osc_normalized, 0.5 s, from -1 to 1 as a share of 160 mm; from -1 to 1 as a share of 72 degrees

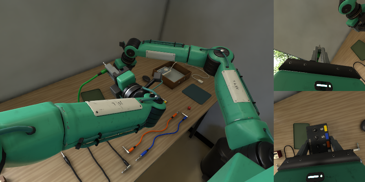R 748 -407 160, 35 2 -94, -17 -98 -8, 72. L 571 -170 398, 98 -20 1, -4 -25 -97, 12. Camera 224 149 735, 43 -61 -67, -75 -65 12

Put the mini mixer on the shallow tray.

[-0.143, 0.281, 0.553, -0.010, 0.079, -0.476, -0.12, 0.000, 0.000, 0.000, 0.000, 0.000, 0.000, 1.00]
